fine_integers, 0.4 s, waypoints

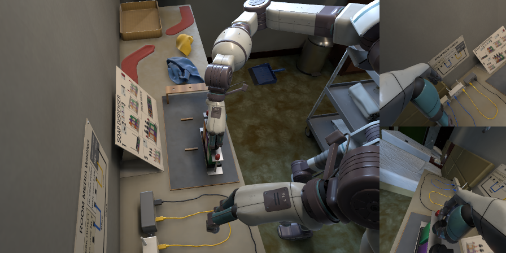R 591 5 190, -1 2 -100, 17 98 2, 18, tips 20 37 153, 34 75 155, 9 77 155. L 566 414 513, 0 0 -100, -100 0 0, 119, tips 21 13 152, 30 -130 154, 6 -130 154. Base. Camera 686 579 1054, 1 -59 -81, -100 -2 0
59113,483,18965,-2730,-31131,-335,1845,2003,3701,15322,3368,7464,15467,921,7710,15481,56620,41375,51314,22207,-22203,-2,11900,2136,1350,15194,2994,-12958,15361,581,-13009,15449,0,0,0

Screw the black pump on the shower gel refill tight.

58996,521,19035,-2731,-31129,-332,2484,2093,3440,15323,3392,8134,15467,923,8159,15484,56628,41371,51312,22207,-22202,-4,11900,2136,1349,15194,2994,-12958,15361,582,-13009,15449,0,3,1
